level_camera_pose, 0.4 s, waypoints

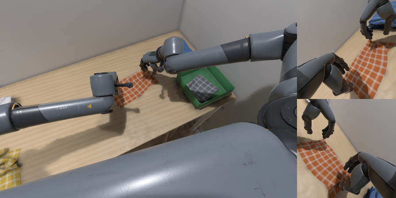R 4 570 462, 1 100 2, -83 0 56, 36, tips 17 20 124, 26 73 125, 6 73 124, -15 73 121. L -160 571 355, 0 100 -1, 23 0 -97, 36, tips 17 -21 123, 26 -73 125, 6 -73 124, -15 -74 121. Base. Camera 665, 0 89 46, 100 0 0
R501642365501600502417500556036t500500500i500500500m500500500r500500500 L460643339500600499523500403036t500500500i500500500m500500500r500500500 B500500500

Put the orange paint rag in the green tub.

R501643357501600501449500586040t500498500i500502500m500502500r500502500 L459642350500600499476500403038t500501500m500499499r500499500
